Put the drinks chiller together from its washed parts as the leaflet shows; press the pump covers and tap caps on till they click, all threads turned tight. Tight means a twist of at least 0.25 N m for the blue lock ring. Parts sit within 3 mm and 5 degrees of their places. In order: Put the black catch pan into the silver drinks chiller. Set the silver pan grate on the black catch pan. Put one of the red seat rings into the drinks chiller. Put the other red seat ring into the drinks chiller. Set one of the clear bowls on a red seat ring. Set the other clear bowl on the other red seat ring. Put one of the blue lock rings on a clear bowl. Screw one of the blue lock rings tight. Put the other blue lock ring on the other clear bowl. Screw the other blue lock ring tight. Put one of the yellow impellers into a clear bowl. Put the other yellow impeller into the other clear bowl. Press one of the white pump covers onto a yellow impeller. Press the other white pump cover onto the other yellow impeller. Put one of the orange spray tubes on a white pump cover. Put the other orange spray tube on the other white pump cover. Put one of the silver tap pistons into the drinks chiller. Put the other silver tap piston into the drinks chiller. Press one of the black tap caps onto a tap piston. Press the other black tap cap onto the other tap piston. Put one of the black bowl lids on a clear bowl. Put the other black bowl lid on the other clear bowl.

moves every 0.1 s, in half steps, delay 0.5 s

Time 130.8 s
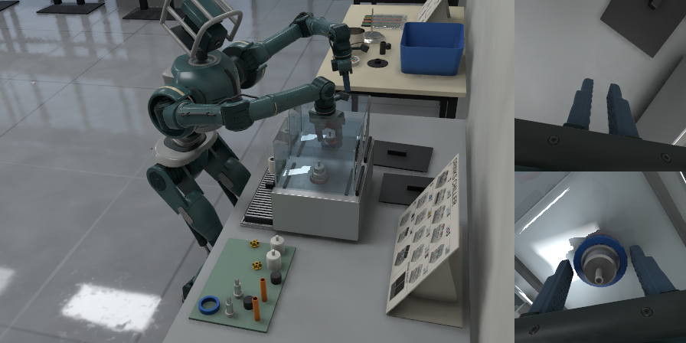C533 R544745659510599514582500442067e472690615 L569733732513599496498497400018e536692803

R499500499499390501500
R500500500500390500500
R500500500500392500500
R500500500499392501500
R501500499499392501500
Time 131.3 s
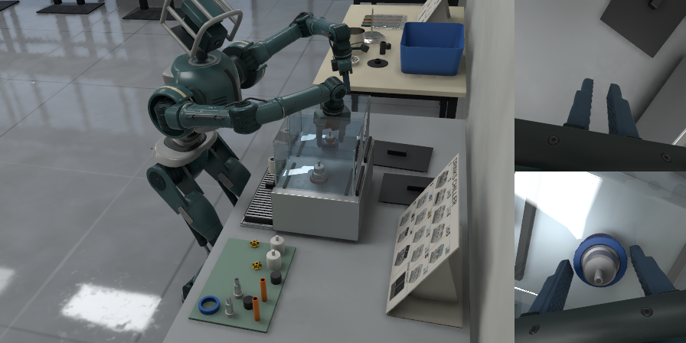C533 R544745659494598517593500536067e478696620 L569733732513599496498497400018e536692803

R501498499500416500486
R500498500500456500500
hold
hold
hold
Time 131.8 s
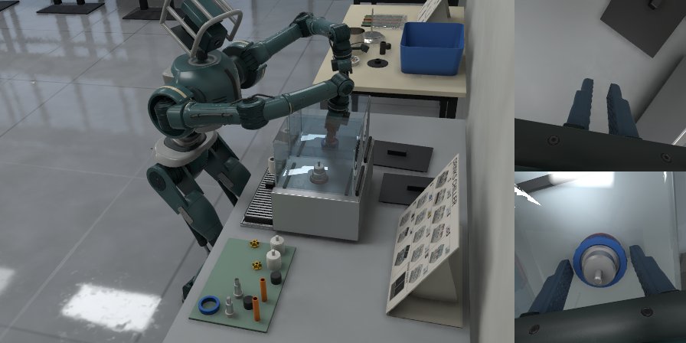C533 R544745659483598503520500598067e483697629 L569733732513599496498497400018e536692803

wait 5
R500502500
hold
hold
R500504500500544500500
R500504500500586500500e491498484
R499504501501604499500
R499504501501606499500
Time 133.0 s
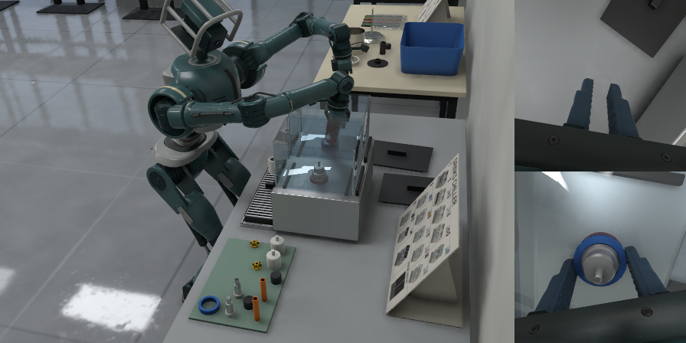C533 R544745659483598498491500600056e484697631 L569733732513599496498497400018e536692803

R499504501501606499500
R499504501500608500500
R500504503500606500500
R500504503501606499500
R500504503501606499500e474482470
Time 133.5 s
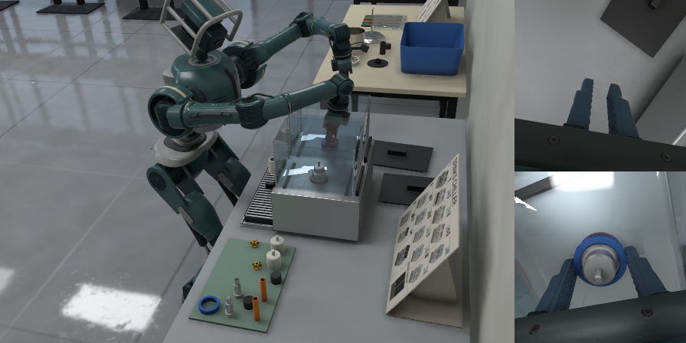C533 R544745659485599508547500588056e483697628 L569733733513599496498496400018e536692803

R500504503501608499500
R500504503501606499500
R500504503500606497500
R501502501500606500500
R501502501500606500500
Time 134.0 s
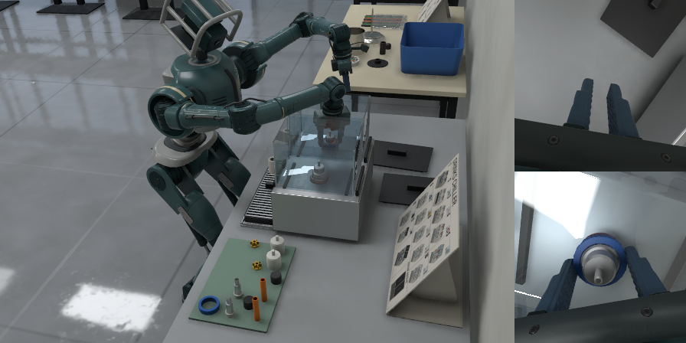C533 R544745659498599517599500512056e477696620 L569733732513599496498497400018e536692803

R501502501500606500500e494464511
R501502501501606499500
R501502501500604497500
R501502501499604499500
R501502501500606500500
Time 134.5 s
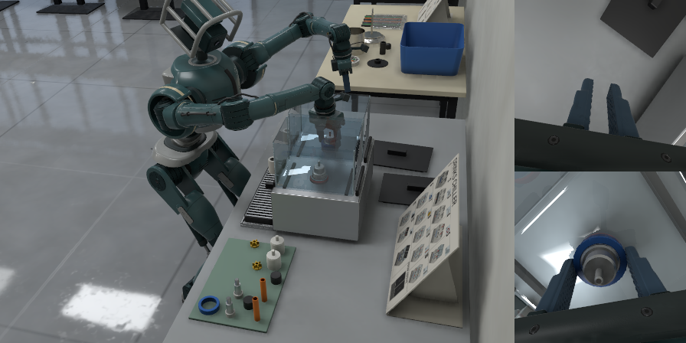C533 R544745659513599511566500425056e472690615 L569733732513599496498497400018e536692803

R501502501500606500500
R500502500500606500500
R500500500500606500500e517480544
R500500500499606499500
R500500500499602499500
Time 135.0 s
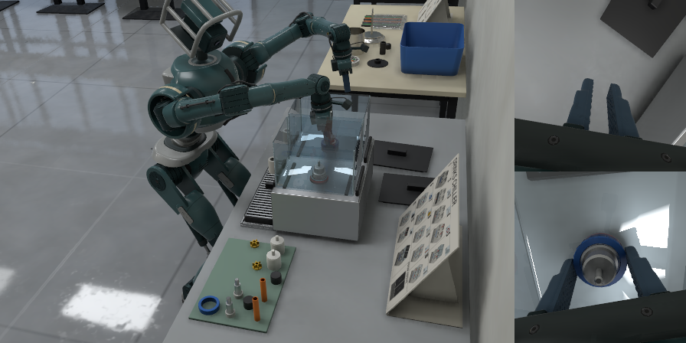C533 R544745659517598496476500403056e472681620 L569733732513599496498497400018e536692803

R500500500500580497500
R500500500501556499500
R501500501500544497500
R500500500499544499500
R500500500500546500500
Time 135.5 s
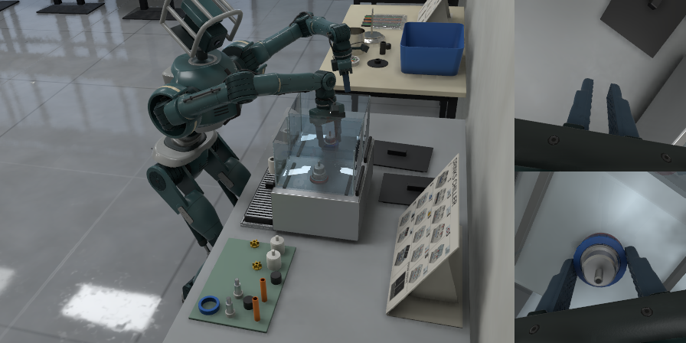C533 R544745659507599484410499455056e476676630 L569733732513599496498497400018e536692803

R501500499500546500500
R501500499500544500500
R500500500500540500500
R501500499499526499500
hold
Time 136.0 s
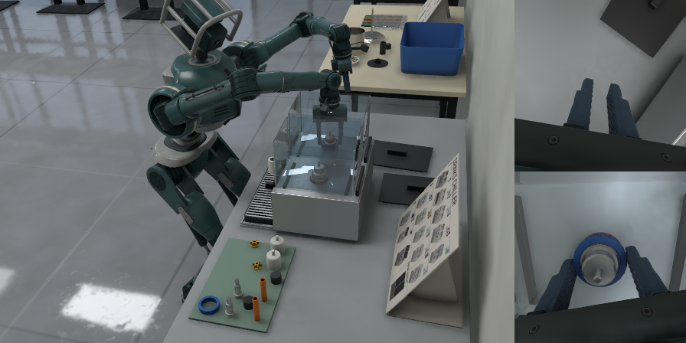C533 R544745659498598482401500512058e479677636 L569733732513599496498497400018e536692803

hold
R500502500501502499512
hold
hold
R500500500
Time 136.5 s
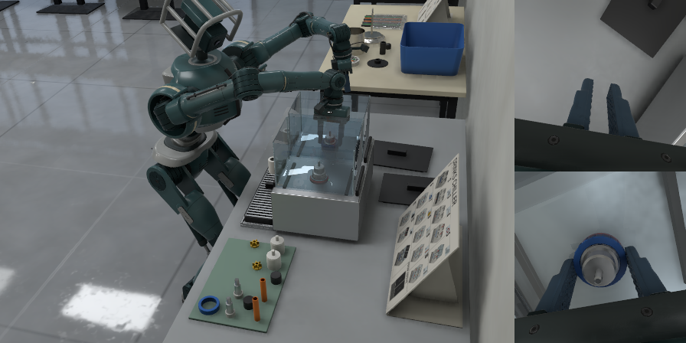C533 R544745659492598484409500541056e480677638 L569733732513599496498497400018e536692803

hold
hold
E491500
E467500
E436500
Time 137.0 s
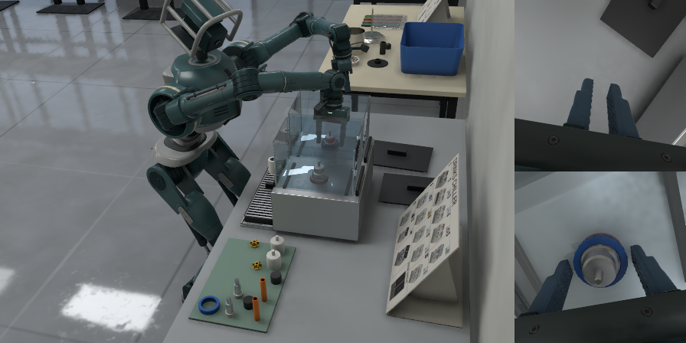C533 R544746659493599484409500541068e480677638 L569733732513599496498497400018e536692803

E413500
E409500
E429500
hold
hold
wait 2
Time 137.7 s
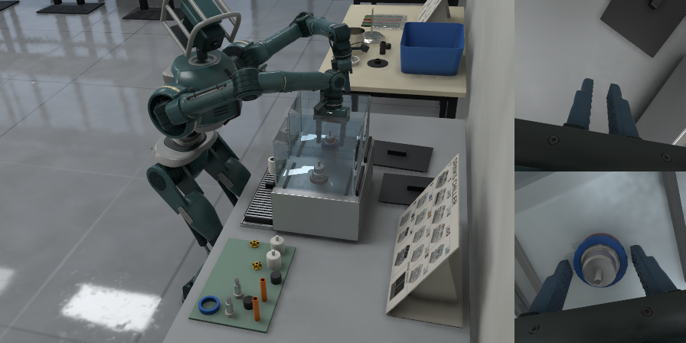C533 R544745659493599484409500542068e480677638 L569733732513599496498497400018e536692803

hold
hold
hold
R500474500
R500444500
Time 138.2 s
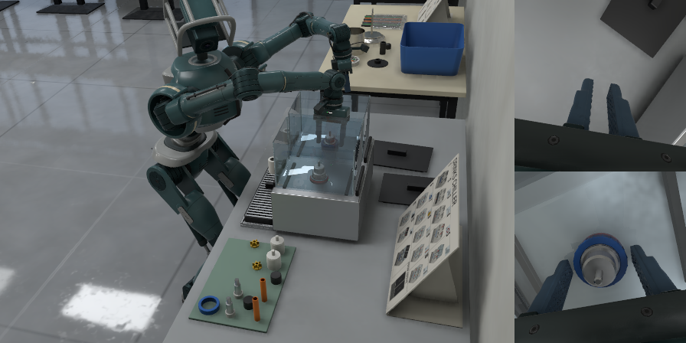C533 R544745659493599484409500541068e480677638 L569733732513599496498497400018e536692803

R496410494500498500500
R489390483500492500500
R480382469500484500500
R469386456500476500500
R461396449499472502500
R457408443499470502500
R453438433499466502500
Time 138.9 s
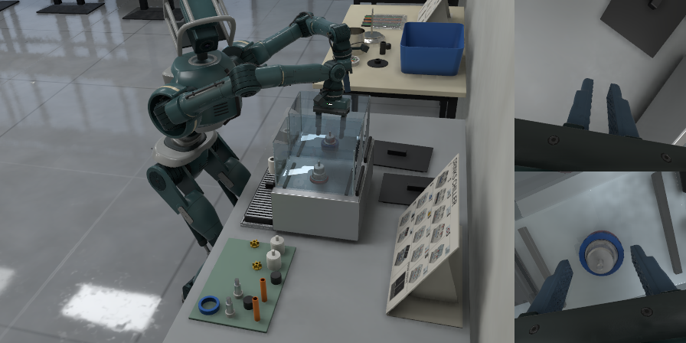C533 R544735659493599484409500541068e478673638 L569733732513599496498497400018e536692803

R444466421500458500500e430478435
R436488410500452500500
R428496402499446502500
R425500399499444502500
R425500399499444502500
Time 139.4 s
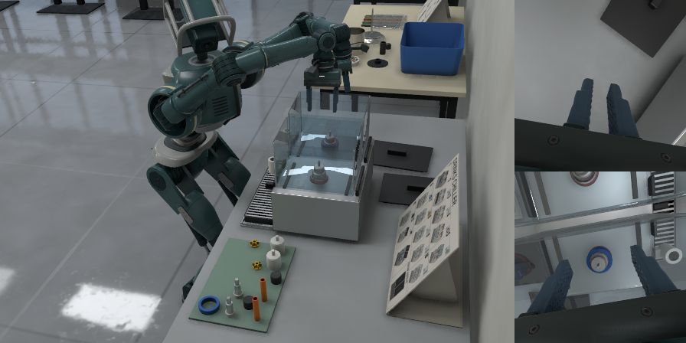C533 R536706647496599483402500520068e467662632 L569733732513599496498496400018e536692803

R425500399501444503500
R425500399501444503500
R425502399499444502500
R425504399500442500500e413544459
R428518402500444500500e418546467
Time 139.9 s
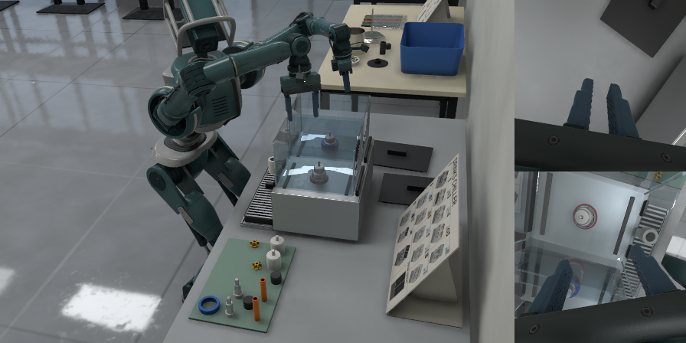C533 R518702623504598483403500476068e445661611 L569733732513599496498496400018e536692803

R430536407499448502500
R434558413499452502500
R438572419499454502500
R440578422499454502500
R440578422500456500500
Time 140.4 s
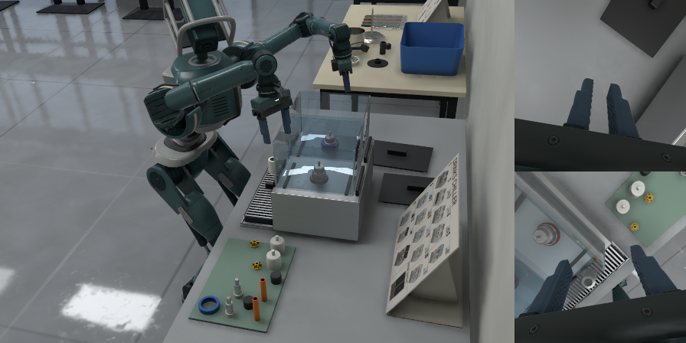C533 R499702596512598488428500431068e421672596 L569733732513599496498496400018e536692803

R438580421500456500500
R440580422499456502500
R439580424499454502500
R438580421500454500500
R438580421500456500500e485520501
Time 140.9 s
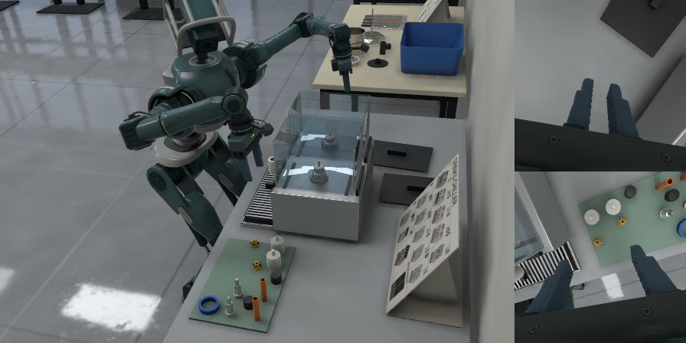C533 R482717573516598494465500406068e403688589 L569733732513599496498496400018e536692803

R438580421499456502500
R439578424500454500500
R437580423500454500500
R442580427500458500500
R450578434497462501500
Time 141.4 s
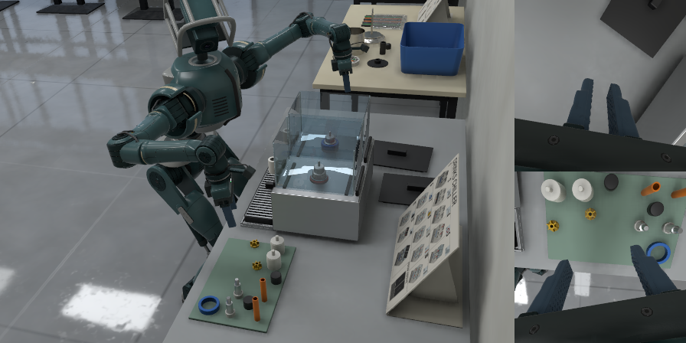C533 R466738552518598501505500400068e392700589 L569733732513599496498496400018e536692803

R464572454497472501500
R481560476500484500500
R493534491500494500500
hold
R500500500
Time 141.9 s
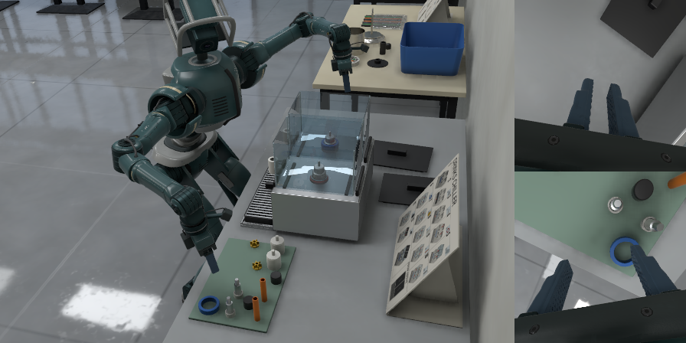C533 R450759532516598508543501410068e396704587 L569733732513599496498496400018e536692803

hold
R503504499
R512516492
R521532484
R518548485
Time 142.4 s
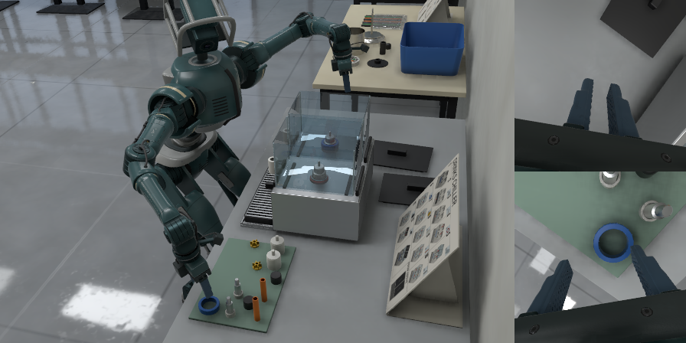C533 R445772525515598510555500416068e402707586 L569733732513599496498497400018e536692803

R510558491
R504552495
R503538499
R501518498
R500506500
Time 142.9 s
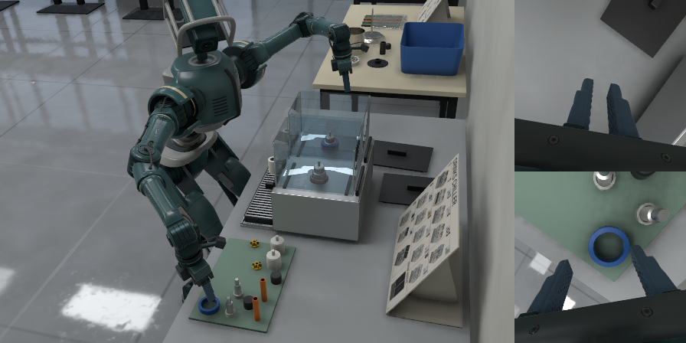C533 R447775524514598510555500416068e407709585 L569733732513599496498497400018e536692803

hold
R500500500500500500460
R500500500500500500460
R500500500500500500460
R500500500500500500460
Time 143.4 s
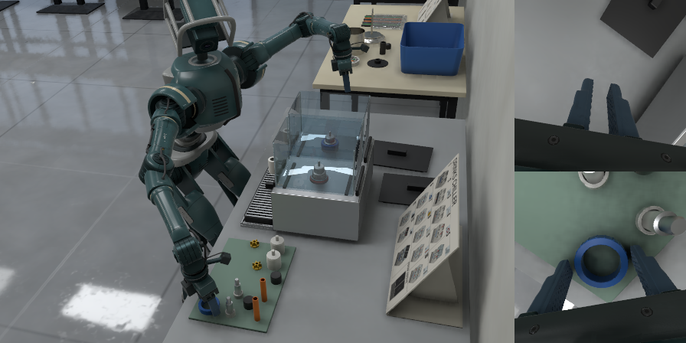C533 R448787522514598510555500416068e413715585 L569733732513599496498497400018e536692803

R500500500500500500490
R500500500500500500490
R500500500500500500490
hold
hold
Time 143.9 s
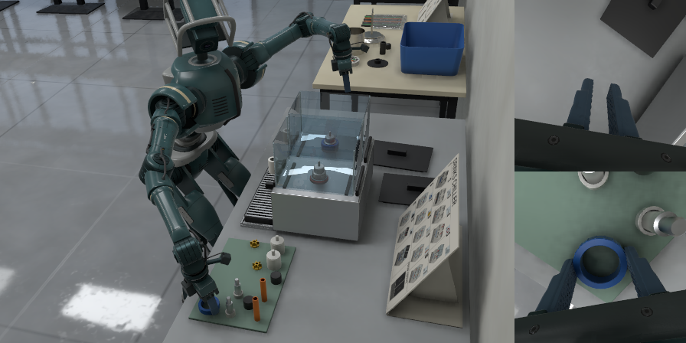C533 R448787522515598510555500416056e413715585 L569733732513599496498497400018e536692803

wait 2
R500472500
R502444501
R506416507e474454501 Le501500498
R513406516500498500500e468450505
R532406535500496500500e464456506
R550416555500494500500e466464506
R564420569500494500500e474470505
R568420575502492501500e486470508
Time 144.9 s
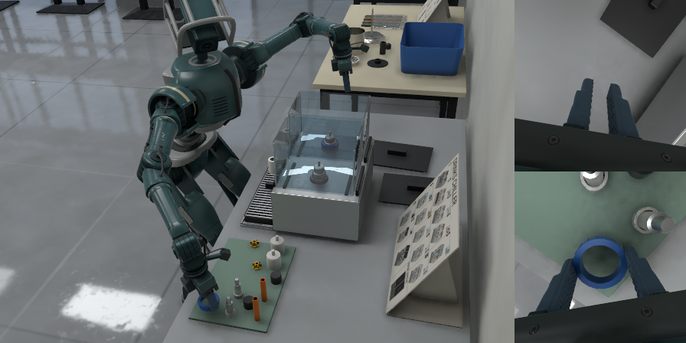C533 R448781522515598510555500416055e411712585 L569733732513599496498497400018e536692803

R570420575502492501500
R572422576501492498500
R572422576501492498500
R570422575502490501500
R572420576502490501500
